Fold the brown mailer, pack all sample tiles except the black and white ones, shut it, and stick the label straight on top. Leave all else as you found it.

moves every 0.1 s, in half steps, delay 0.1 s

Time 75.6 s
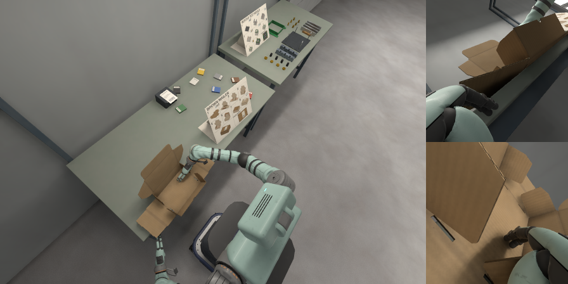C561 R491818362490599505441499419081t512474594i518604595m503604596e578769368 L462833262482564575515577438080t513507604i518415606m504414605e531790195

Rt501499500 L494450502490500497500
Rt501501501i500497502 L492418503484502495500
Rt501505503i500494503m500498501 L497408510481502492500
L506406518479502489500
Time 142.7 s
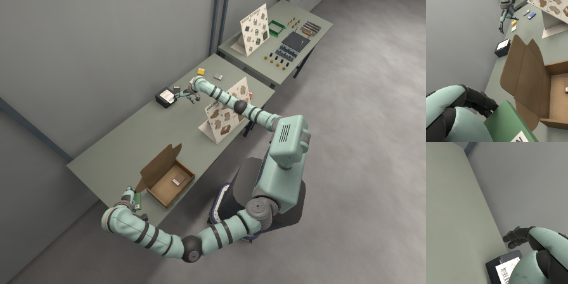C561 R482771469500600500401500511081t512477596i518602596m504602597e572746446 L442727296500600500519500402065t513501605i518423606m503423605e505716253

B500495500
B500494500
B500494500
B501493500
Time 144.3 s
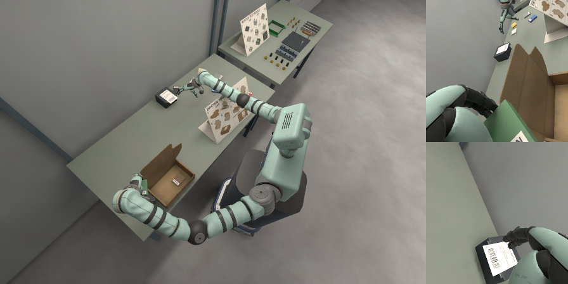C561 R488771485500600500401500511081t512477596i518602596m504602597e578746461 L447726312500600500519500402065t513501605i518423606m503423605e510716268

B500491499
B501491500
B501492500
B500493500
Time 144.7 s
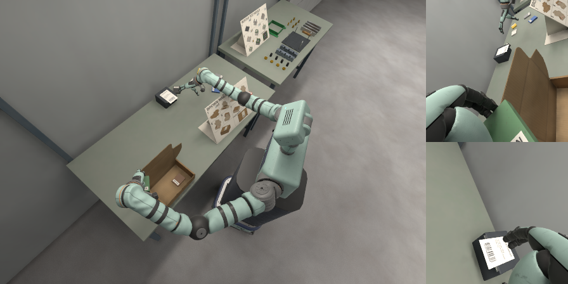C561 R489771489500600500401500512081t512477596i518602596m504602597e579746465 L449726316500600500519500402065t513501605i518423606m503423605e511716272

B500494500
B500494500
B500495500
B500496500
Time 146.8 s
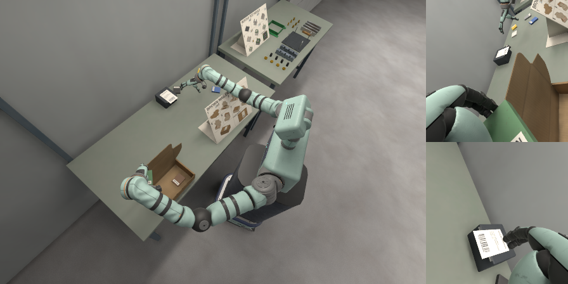C561 R492771495500600500401500512081t512477596i518602596m504602597e582746471 L451726322500600500519500402065t512501605i518423606m503423605e513716278

B501496500
B501495500
B500495500
B500495500
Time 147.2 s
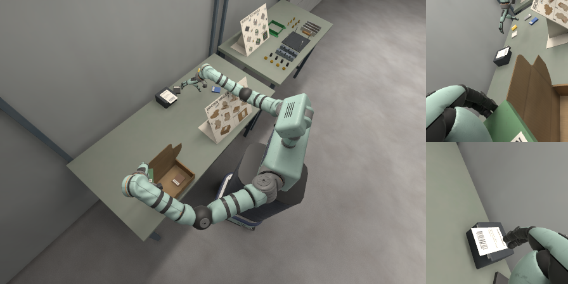C561 R492771498500600500401500512081t512477596i518602596m504602597e582746473 L451727324500600500519500402065t512501605i518423606m503423605e514716280

B500495500
B500495500
B500495500
Lt501486501 B501495500
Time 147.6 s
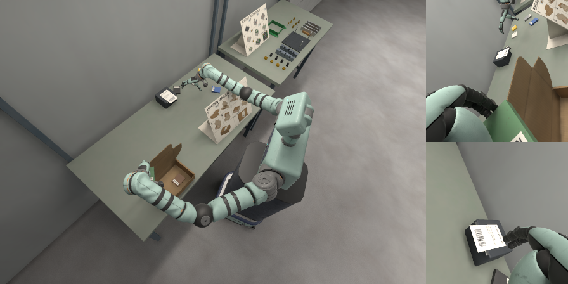C561 R493771500500600500401500512081t512477596i518602596m504602597e583746475 L452726327500600500519500402065t512501605i518423606m503423605e514716282

B501495500
B500494500
B500494500
B500495500
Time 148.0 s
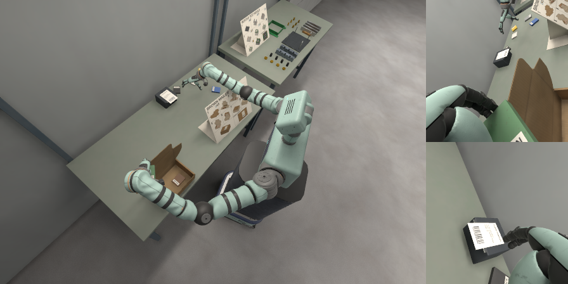C561 R494771502500600500401500512081t512477596i518602596m504602597e584746477 L453727329500600500519500402065t513501605i518423606m503423605e515716284

B500495500
B501495500
B501495500
B500495499
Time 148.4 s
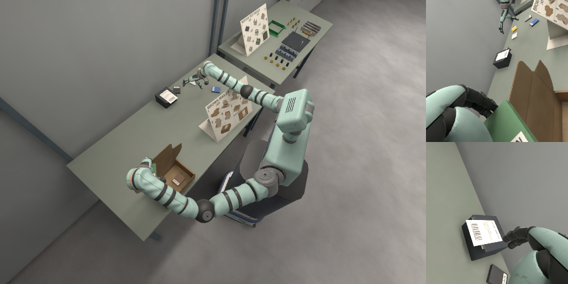C561 R495771504500600500401500512081t512477596i518602596m504602597e585746480 L454726331500600500519500402065t513501605i518423606m503423605e516716287

B500495499
B500496500
B500496500
B500496500
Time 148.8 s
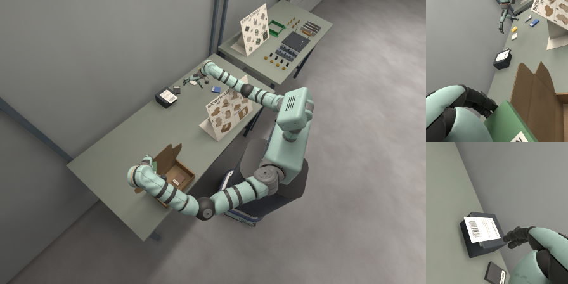C561 R496771506500600500401500512081t512477596i518602596m504602597e586746482 L454726333500600500518500402065t513501605i518423606m503423605e516716289

B500496500
B501496500
B501497500
B500497500
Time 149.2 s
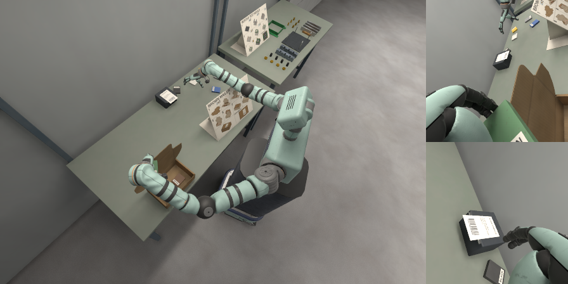C561 R496771508500600500401500512081t512477596i518602596m504602597e586746483 L455726335500600500518500402065t513501605i518423606m503423605e517716290

B500497500
B500498500
B500498500
hold
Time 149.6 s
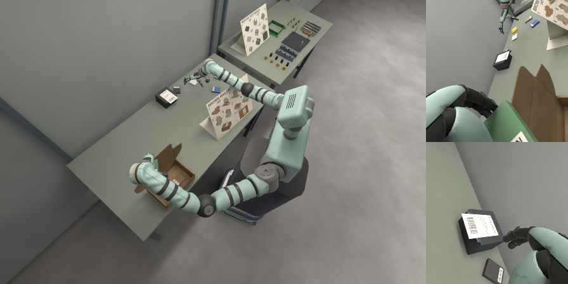C561 R497771509500600500401500512081t512477596i518602596m504602597e586746484 L455726336500600500518500402065t513501605i518423606m503423605e517716291

B500498500
hold
hold
hold
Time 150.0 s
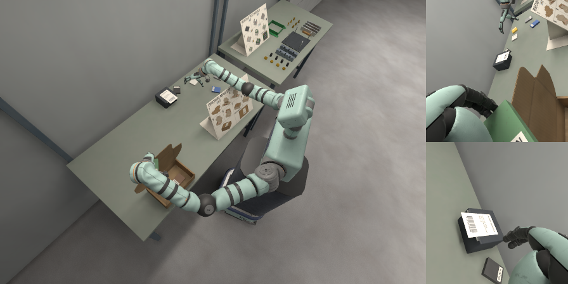C561 R497771509500600500401500512081t512477596i518602596m504602597e587746485 L455726336500600500518500402065t513501605i518423606m503423605e518716292

hold
B500499500
B500497500
B500496500
B501495500
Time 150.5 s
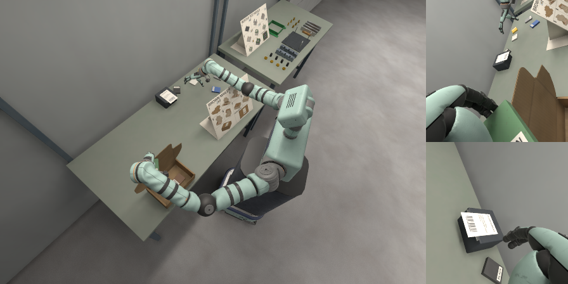C561 R497771510500600500401500512081t512477596i518602596m504602597e587746486 L456727337500600500518500402065t513501605i518423606m503423605e518716293

B501493500
B500492500
B500492500
B501491499
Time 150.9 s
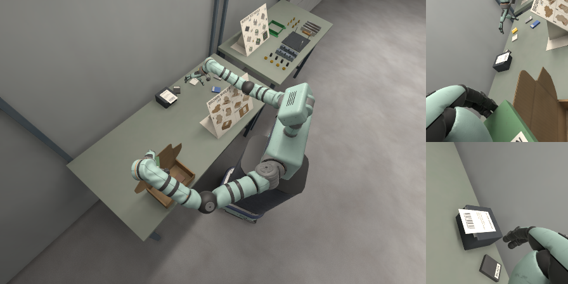C561 R498771513500600500401500512081t512477596i518602596m504602597e588746489 L457727340500600500518500402065t513501605i518423606m503423605e519716296

B501491499
B500490500
B500490500
B501490500
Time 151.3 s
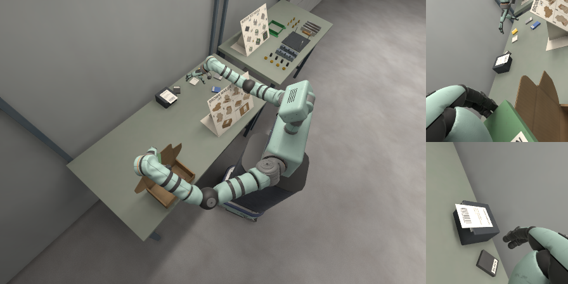C561 R500771517500600500401501512081t512477596i518602596m504602597e590746493 L458727344500600500518500402065t513501605i518423606m503423605e520716300

B501490500
B500490500
B500490500
B501491500
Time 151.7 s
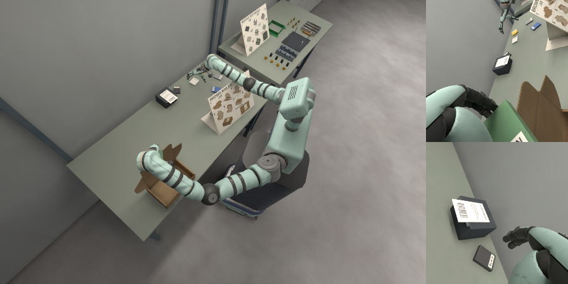C561 R501771521500600500401500512081t512477596i518602596m504602597e591746497 L460727349500600500518500402065t513501605i518423606m503423605e522716304

B501492499
B500493499
B500494500
B500495500
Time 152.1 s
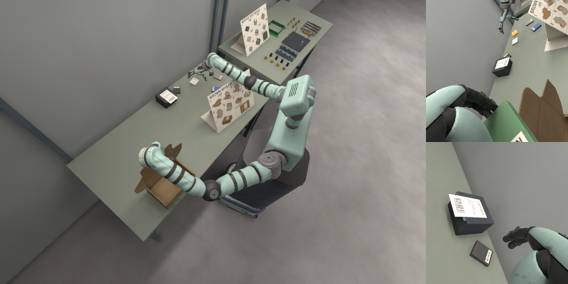C561 R503771525500600500401500512081t512477596i518602596m504602597e592746500 L461726352500600500518500402065t513501605i518423606m503423605e523716307

B500496500
B501497500
hold
hold
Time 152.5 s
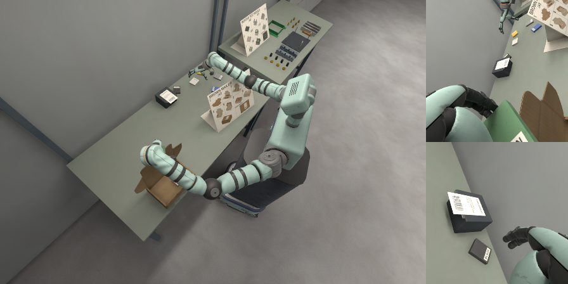C561 R503771527500600500401500512081t512477596i518602596m504602597e593746501 L461726354500600500518500402065t513501605i518423606m503423605e523716309

B500499500
B500497500
B500496500
B500495500
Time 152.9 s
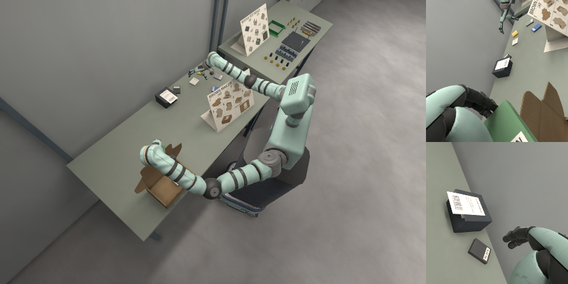C561 R503771527500600500401500512081t512477596i518602596m504602597e593746502 L461727354500600500518500402065t513501605i518423606m503423605e524716310

B500494500
B500493500
B501492500
B501491500
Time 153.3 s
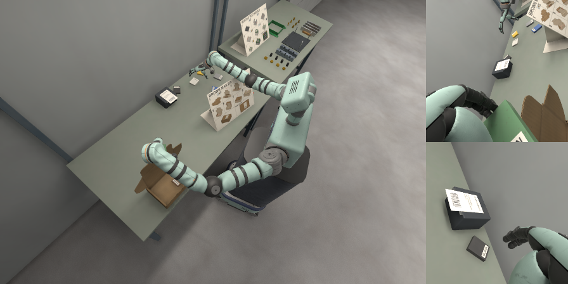C561 R505771530500600500401500512081t512477596i518602596m504602597e594746505 L463726357500600500518500402065t513501605i518423606m503423605e525716313

B500490500
B500490499
B501490499
B501490500
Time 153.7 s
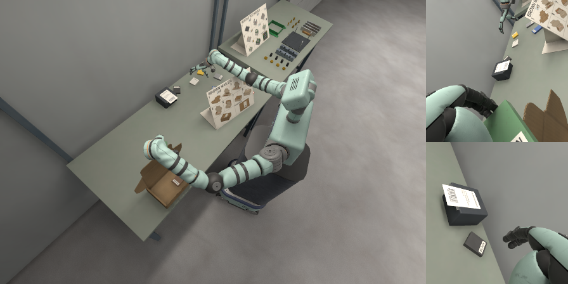C561 R506771534500600500401500512081t512477596i518602596m504602597e596746510 L464726361500600500518500402065t513501605i518423606m503423605e526716317

B500490500
B500490500
B501491500
B501492500
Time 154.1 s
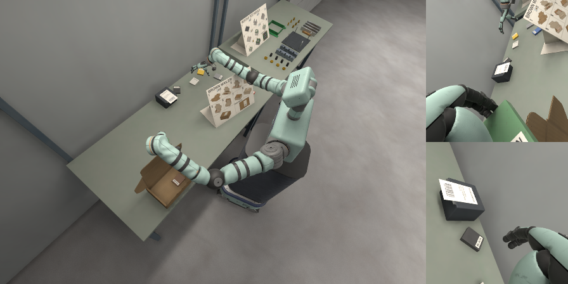C561 R508771538500600500401500512081t512477596i518602596m504602597e597746514 L466726366500600500518500402065t513501605i518423606m503423605e528716321

B500493500
B500494500
B501495500
B500496500
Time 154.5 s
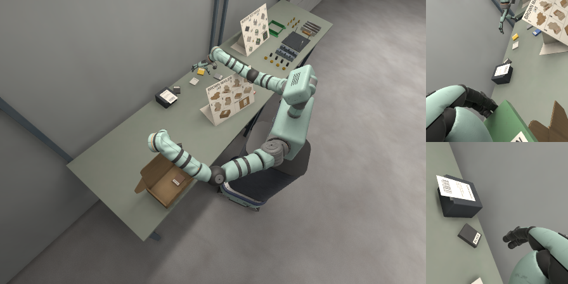C561 R509771541500600500401500512081t512477596i518602596m504602597e598746516 L467726368500600500518500402065t513501605i518423606m503423605e528716324

B500497500
hold
B500497499
B500493499
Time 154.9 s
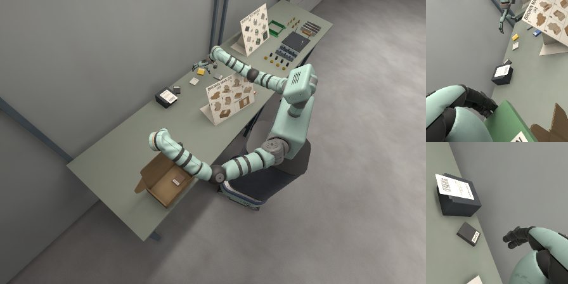C561 R509771542500600500401500512081t512477596i518602596m504602597e599746517 L467726370500600500518500402065t513501605i518423606m503423605e529716325

B501492500
hold
hold
hold
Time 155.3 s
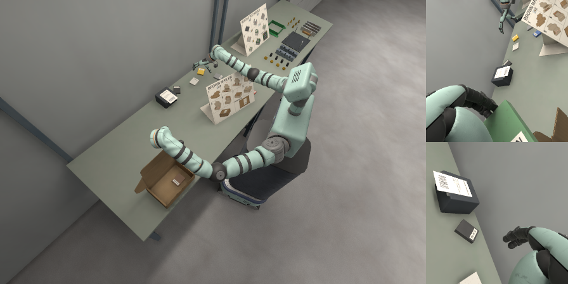C561 R510771546500600499401500513081t512477596i518602596m504602597e600746519 L468726373500600500518500402065t513501605i518423606m503423605e529716327

hold
R502496499e502486510
Re512470523
Re514462529
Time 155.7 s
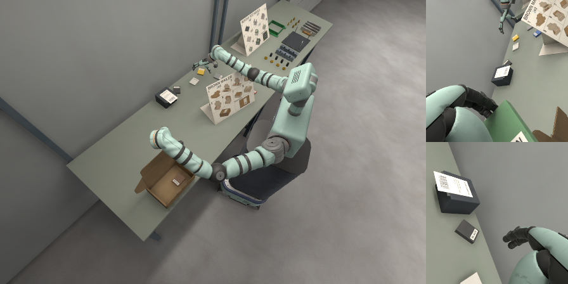C561 R510771545501600500401501513081t512477596i518602596m504602597e601743522 L467727372500600500518500402065t513501605i518423606m503423605e529716327

R504494500e514460527
Re509458522
Re505456517
Re504456514
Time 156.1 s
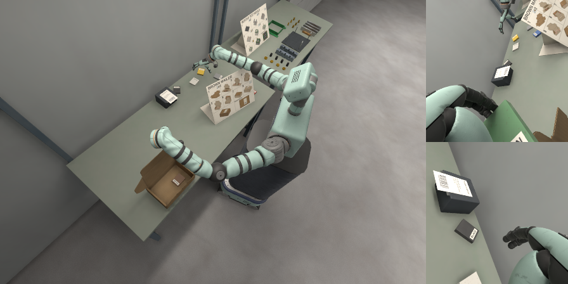C561 R510771545501600500401501513081t512477596i518602596m504602597e605734528 L468726372500600500518500402065t513501605i518423606m503423605e529716327

Re500456511
Re498466505
R504496500
hold
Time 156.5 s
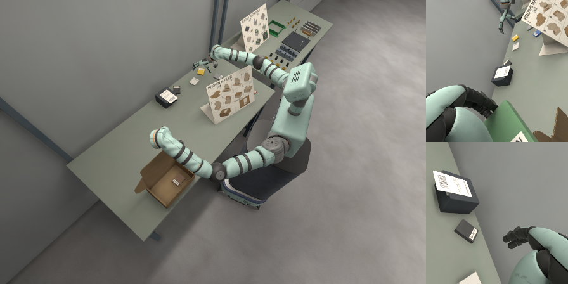C561 R510771545500600500401500513081t512477596i518602596m504602597e606726530 L468726372500600500518500402065t513501605i518423606m503423605e529716327

hold
L520494465500496500500
L536498430500490500500
L540518416500488500500
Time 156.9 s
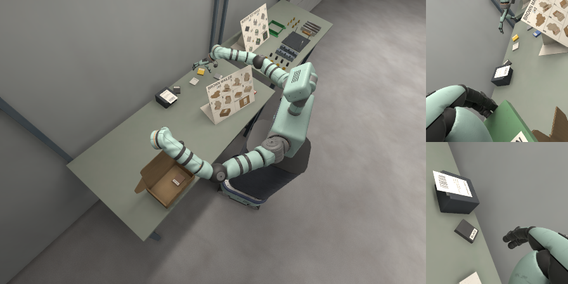C561 R510771545501600499401501513081t512477596i518602596m504602597e606727530 L470726367500600500520500402065t513501605i518423606m503423605e534717319

L536538415500488500500
L529552420500486500500
L522560425499484498500
L516566430499482498500
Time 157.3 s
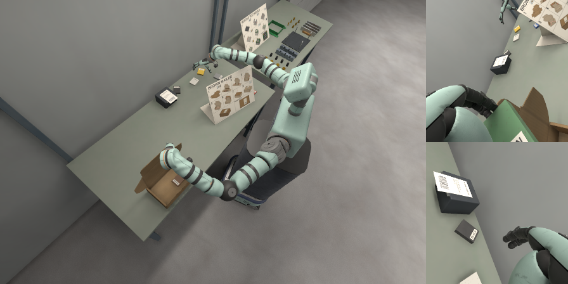C561 R510771545500600500401500513081t512477596i518602596m504602597e605727530 L477736349499600500531500405065t513501605i518423606m503423605e546722304

L511570434500480500500
L503574442500478500500
L496578450499476498500e524548490
L485582461499474498500e513550501
